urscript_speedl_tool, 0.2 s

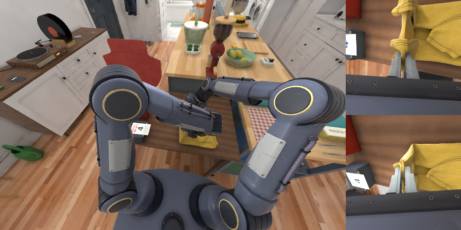R 86 538 436, -40 91 6, 90 41 -14, 6. L 67 537 311, -32 86 40, 90 40 -14, 7. Base. Camera 687, 0 80 61, 100 0 0

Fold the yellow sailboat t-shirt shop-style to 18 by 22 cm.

speedl(in_tool([0.002, 0.094, -0.032, 0.27, 0.00, 0.00]), a=5) # right
rq_move(246) # right
speedl(in_tool([0.014, 0.093, -0.030, 0.22, -0.02, 0.08]), a=5) # left
rq_move(237) # left
set_base([0.000, 0.000, 0.00])
